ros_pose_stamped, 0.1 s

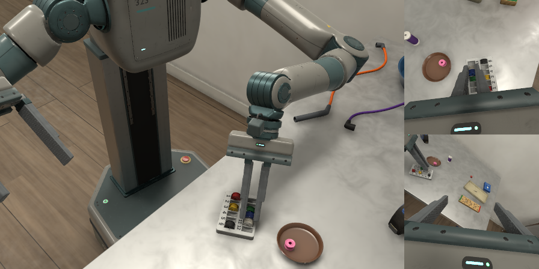R 485 -462 258, 80 23 -55, 47 -81 35, 128. L 630 -118 37, 36 -41 -84, -76 -65 0, 17. Camera 973 -506 724, -59 44 -68, 60 80 1
right_pose: {position: {x: 0.4849, y: -0.4616, z: 0.2577}, orientation: {x: 0.825, y: 0.307, z: 0.473, w: 0.038}}
right_gripper: {position: 0.1280}
left_pose: {position: {x: 0.6299, y: -0.1177, z: 0.0369}, orientation: {x: 0.872, y: -0.400, z: 0.258, w: 0.115}}
left_gripper: {position: 0.0171}

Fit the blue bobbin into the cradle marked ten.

right_pose: {position: {x: 0.4849, y: -0.4613, z: 0.2578}, orientation: {x: 0.825, y: 0.307, z: 0.473, w: 0.039}}
left_pose: {position: {x: 0.6278, y: -0.1159, z: 0.0350}, orientation: {x: 0.856, y: -0.392, z: 0.307, w: 0.139}}
left_gripper: {position: 0.0137}
